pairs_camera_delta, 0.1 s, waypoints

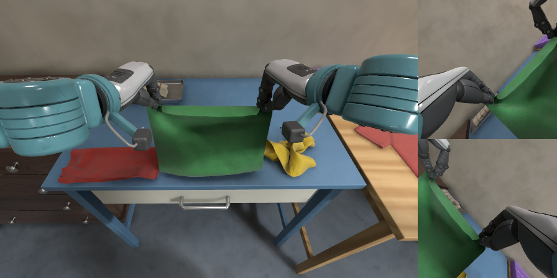R 115 -76 408, -13 31 94, -28 -92 27, 0, tips 14 38 125, 22 47 124, 3 47 126. L -113 -76 408, 10 24 97, -19 96 -22, 0, tips 13 -44 125, 20 -52 126, 5 -53 127. Base. Head 0 49. Camera 1269, 0 -66 -75

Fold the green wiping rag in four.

R: position x=+0 y=-4 z=+56 rotation rx=+0.3 ry=-0.6 rz=-0.8 thumb thumb_x=+2 thumb_y=+17 thumb_z=-5 index index_x=-2 index_y=-9 index_z=-4 middle middle_x=+1 middle_y=-6 middle_z=-3 | L: position x=+0 y=-4 z=+56 rotation rx=+1.0 ry=+2.7 rz=+2.4 thumb thumb_x=+4 thumb_y=-20 thumb_z=-7 index index_x=+0 index_y=+12 index_z=-5 middle middle_x=+0 middle_y=+8 middle_z=-4 | base forward=+0 left=+0 turn_left=+0.0 | head pan=+0.0 tilt=-0.1
